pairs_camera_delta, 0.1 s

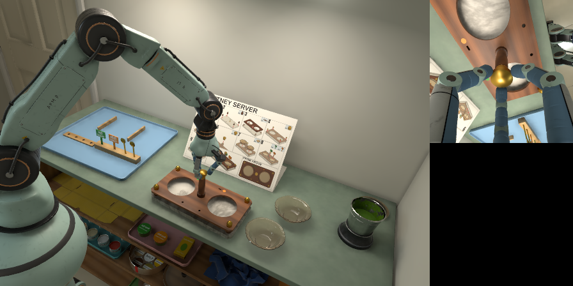R -41 97 1053, -8 82 56, -99 0 -14, 30, tips 0 -22 147, 20 12 147, -20 12 147. Base. Camera 831, 7 -82 -56

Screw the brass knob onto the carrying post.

rotation rx=-0.5 ry=+5.3 rz=+3.7 grip=-16 thumb thumb_x=+0 thumb_y=+0 thumb_z=+0 index index_x=+0 index_y=-1 index_z=+0 middle middle_x=+3 middle_y=-3 middle_z=+0 | base forward=+0 left=+0 turn_left=+0.0
